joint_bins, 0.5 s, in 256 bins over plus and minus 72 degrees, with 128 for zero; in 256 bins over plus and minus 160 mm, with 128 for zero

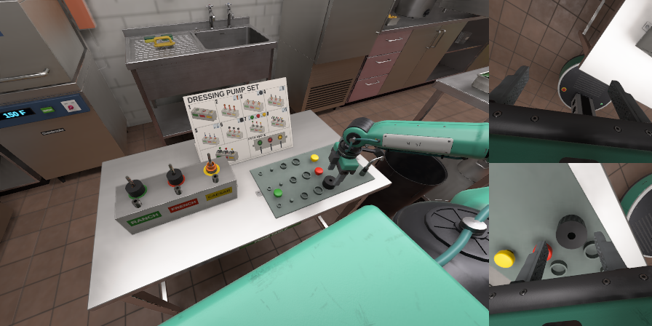R joints 70 96 -95 115 -99 65 -41, 375 -549 63, 1 1 -100, -88 48 -1, 64. L joints 95 78 -84 122 97 -98 60, 449 391 276, 0 0 -100, 26 -97 0, 110. Torso joints 666. Base. Head -27 48. Camera 124 -36 647, 59 -30 -75, -46 -89 0

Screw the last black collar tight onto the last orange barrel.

125 126 126 127 125 125 129 149 128 128 128 128 128 128 128 255 128 128 128 128 128 128
